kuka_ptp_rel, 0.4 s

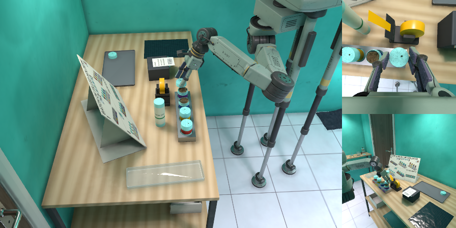R joints -72 92 69 139 94 87 -53, 627 -9 128, 42 -10 -90, -24 -97 0, 49. Torso joints 621. Base. Camera 1075 1052 1031, -25 -67 -70, -93 36 -2

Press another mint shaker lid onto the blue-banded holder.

PTP_REL {A1 -2.91, A2 -1.20, A3 0.22, A4 -1.20, A5 0.02, A6 -0.40, A7 4.34}
GRIP(38.8)
